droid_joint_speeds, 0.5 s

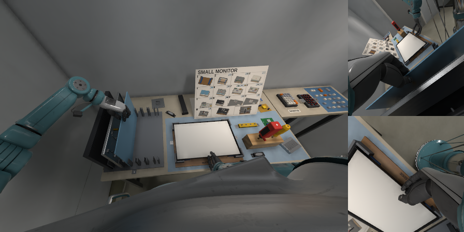R joints 0 53 -70 118 -15 -66 -85, 239 -272 52, 88 -16 -44, -43 9 -90, 12, tips 15 33 125, 21 60 125, 4 60 125. L joints 59 27 -61 66 94 -77 -74, 491 133 213, 0 0 -100, 18 98 0, 0, tips 15 -39 124, 21 -51 125, 4 -52 124. Torso joints 475. Base. Head -16 54. Camera 94 -19 714, 56 -16 -81, -27 -96 0

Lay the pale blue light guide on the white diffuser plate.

[-0.25, 0.14, -0.09, 0.26, -0.85, 0.06, 0.28, 0.74, 0.000, -0.011, 0.000, -0.001, 0.011, -0.001, 0.000, 0.006, -0.003, 0.19, 0.09, 0.01, 0.22, 0.10, -0.14, 0.24, 1.00, 0.000, 0.000, 0.000, -0.001, 0.002, 0.000, 0.000, 0.002, 0.000, 0.002, 0.000, 0.000, 0.000, 0.00, 0.00]
